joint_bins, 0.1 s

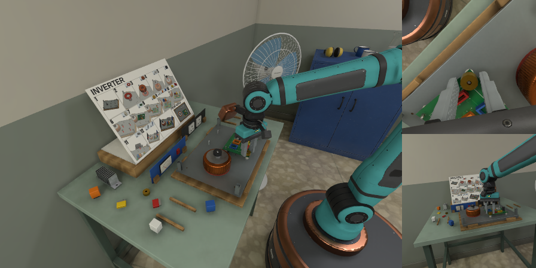R joints -41 -12 119 0 73 51, 402 301 888, 0 -1 -100, 16 99 -1, 31. Base. Camera 77 818 1385, 62 -53 -58, -66 -75 -1

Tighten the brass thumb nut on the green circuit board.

128 128 128 129 128 86 73 128 128 128
